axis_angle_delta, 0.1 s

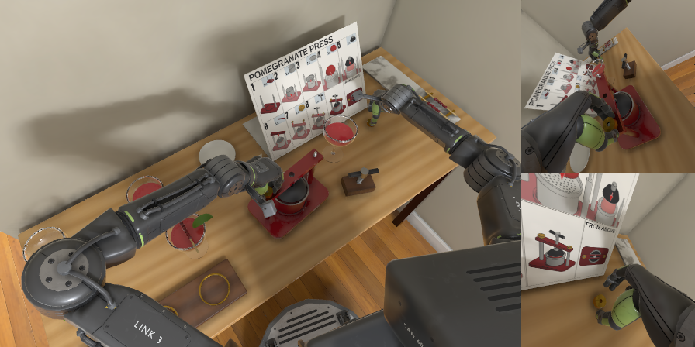R 657 -391 52, 1 1 -100, 85 -52 0, 46, tips 15 16 124, 23 77 125, 6 78 126, -10 40 66, -21 39 59. L 441 68 188, 0 0 -100, -45 89 0, 21, tips 17 -28 124, 24 -64 125, 6 -65 125, -10 -42 56, -22 -42 51. Base. Camera 96 190 915, 48 -15 -87, -33 -94 -2

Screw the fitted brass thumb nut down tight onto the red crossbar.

right position: 0.1 0.1 0.0; gripper: 4.6; thumb: 0.0 0.0 0.0; index: 0.0 0.0 0.0; middle: 0.0 0.1 0.0; ring: 0.0 0.0 0.0; little: 0.0 0.0 -0.1
left position: 0.5 0.1 0.3; rotation: -0.02 -0.01 -1.00 16.9; gripper: 0.6; thumb: -0.3 -2.7 -1.0; index: -0.2 1.0 -0.3; middle: 0.0 1.1 -0.5; ring: 0.0 0.0 0.0; little: 0.0 0.0 0.0
base: 0.0 0.0 0.0
